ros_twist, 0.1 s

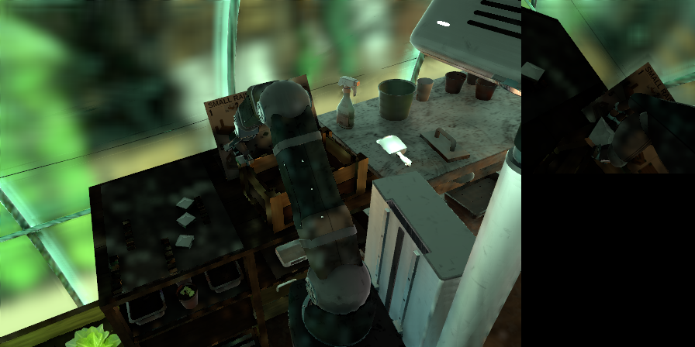R 146 -642 160, -14 -3 -99, 31 -95 -2, 40, tips 16 19 124, 22 74 125, 6 73 125. Base. Camera 230 407 908, -10 -78 -62, -98 20 -10

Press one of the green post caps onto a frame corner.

twist: {linear: {x: -0.011, y: -0.003, z: -0.028}, angular: {x: 0.00, y: 0.00, z: 0.00}}
gripper: {position: 0.025}
thumb: {thumb_x: 0.000, thumb_y: 0.000, thumb_z: 0.000}
index: {index_x: 0.000, index_y: 0.000, index_z: 0.000}
middle: {middle_x: 0.000, middle_y: 0.000, middle_z: 0.000}
cmd_vel: {linear: {x: 0.000, y: 0.000}, angular: {z: 0.00}}
